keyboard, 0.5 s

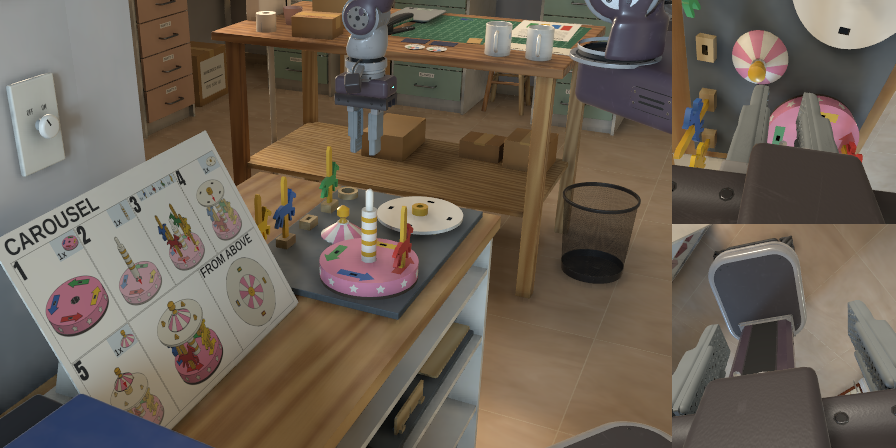R 601 434 1601, 0 100 0, 88 0 47, 94. L 49 485 1370, 0 100 -2, 90 -1 -44, 24. Base. Camera 1422, 0 42 91, 100 1 0

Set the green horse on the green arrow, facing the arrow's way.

L> a56 f7 w84
